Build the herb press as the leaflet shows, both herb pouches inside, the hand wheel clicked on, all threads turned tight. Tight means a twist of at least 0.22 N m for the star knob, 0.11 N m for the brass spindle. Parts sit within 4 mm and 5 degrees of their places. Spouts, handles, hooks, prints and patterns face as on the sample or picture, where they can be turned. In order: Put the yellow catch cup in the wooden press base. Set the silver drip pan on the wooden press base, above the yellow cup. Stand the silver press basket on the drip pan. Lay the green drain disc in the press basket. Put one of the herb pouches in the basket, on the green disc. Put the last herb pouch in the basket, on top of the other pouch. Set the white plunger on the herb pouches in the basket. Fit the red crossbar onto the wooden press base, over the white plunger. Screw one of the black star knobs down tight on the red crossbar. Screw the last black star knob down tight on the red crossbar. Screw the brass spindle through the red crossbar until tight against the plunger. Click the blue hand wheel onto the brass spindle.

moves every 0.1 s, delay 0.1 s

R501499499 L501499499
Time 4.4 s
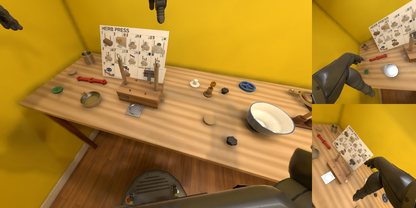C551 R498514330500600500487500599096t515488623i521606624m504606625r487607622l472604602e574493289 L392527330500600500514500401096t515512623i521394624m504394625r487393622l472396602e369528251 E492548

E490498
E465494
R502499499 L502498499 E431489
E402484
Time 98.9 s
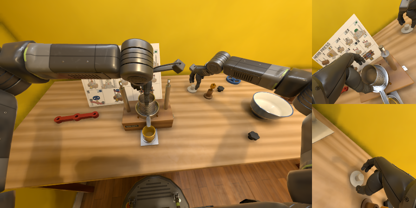C549 R556607381500600500485500599051t515511625i524576625m506578625r490540566l478539560e606547293 L487578327500600500515500401079t515500624i524406625m507407626r490460566l478461559e411530296 E495545

R499502499t500505500i500495500m500495500
R499502499t500505500i500495500m500495500
R499502498t500505500i500495500m500495500
R499502498t500505500i500495500m500495500
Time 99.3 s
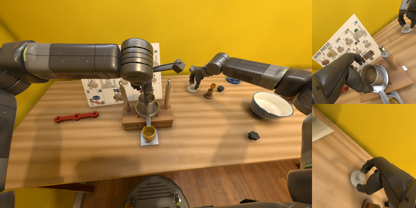C549 R556609381500600500485500599039t515517625i524569625m506572625r490540566l478539560e606547293 L487577327500600500515500401079t515500624i524406625m507407626r490460566l478461559e411530296 E495545

R499501499t500505500i500495500m500495500
R499501499t500505500i500495500m500495500
Rt500506500i500495500m500495500
Rt500506500i500495500m500495500
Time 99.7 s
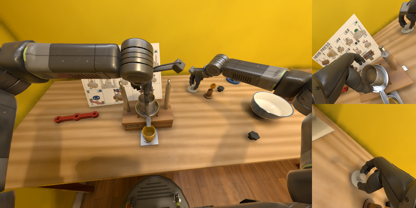C549 R556610381500600500485500599027t515522625i524563625m506565625r490540566l478539560e606547293 L487577327500600500515500401079t515500624i524406625m507407626r490460566l478461559e411530296 E495545

Rt500506500i500495500m500495500
Rt500503500i500495500m500495500
Rt500505499i499498499m500498499
Rt501512497i499496498m500496498r500501498l501501498
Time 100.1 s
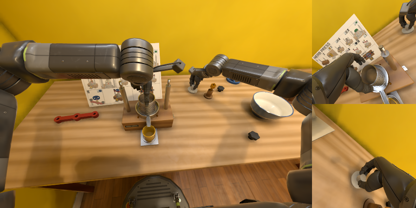C549 R556610380500600500485500599018t515526625i524558626m506561626r490540566l478539560e606547293 L487577327500600500515500401079t515500624i524406625m507407626r490460566l478461559e411530296 E495545

Rt501519494i498494497m499494496r500500497
Rt501519494i498492497m499492496r500500497l501500497
Ri498491497m499491496r500500497l501500497
Rm500490496r500500497
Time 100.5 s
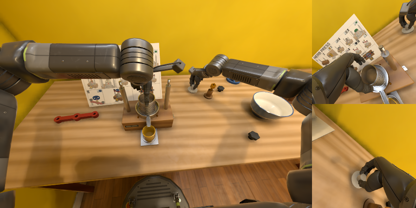C549 R556610380500600500485500599016t515529624i523559625m506561625r490540564l479539558e606547293 L487577327500600500515500401079t515500624i524406625m507407626r490460566l478461559e411530296 E495545

R499494499r500500497l500500498
R499489499r500500497l500500498
R499480499
R500475499r500501497l500501498 L499499498
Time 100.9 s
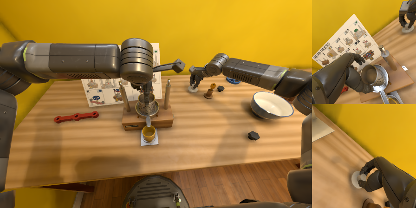C549 R556608380500600500485500599016t515529624i523558625m506561625r490540560l479539555e606547293 L487577327500600500515500401079t515500624i524406625m507407626r490460566l478461559e411530296 E495545

R500474499
R499478499
R499487499r500501498l500501498
hold
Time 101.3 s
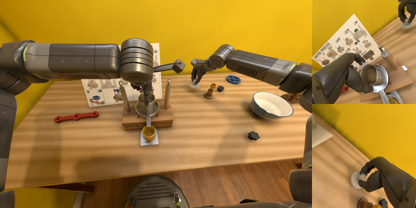C549 R556600380500600500485500599016t515529624i523558625m506561625r490541558l479540553e606544293 L487577327500600500515500401079t515500624i524406625m507407626r490460566l478461559e411530296 E495545

R499498499
Rr499502499
R498496499 L499497499
R496488500 L499487499
R490478500 L496475499
